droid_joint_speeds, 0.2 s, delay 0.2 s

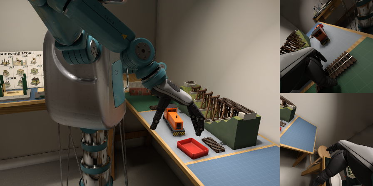R joints 11 132 -31 129 86 -16 41, 372 -429 307, 0 0 -100, 100 0 0, 96, tips 15 -12 123, 21 106 124, 4 106 125. L joints -11 46 20 86 82 -81 -83, 311 471 39, -1 4 -100, -46 88 4, 45, tips 15 -6 124, 15 -88 125, 6 -44 74. Torso joints 396. Base. Camera 354 -1042 608, -12 94 -32, 99 14 2

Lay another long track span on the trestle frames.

[0.00, 0.00, 0.00, 0.00, 0.00, 0.00, 0.00, 0.00, 0.000, 0.000, 0.000, 0.000, 0.000, 0.000, 0.000, 0.000, 0.000, 0.05, -0.04, -0.07, -0.13, -0.03, 0.05, -0.10, 0.64, 0.000, -0.018, 0.000, 0.000, 0.019, 0.000, 0.000, 0.000, 0.000, 0.000, 0.000, 0.000, 0.00]
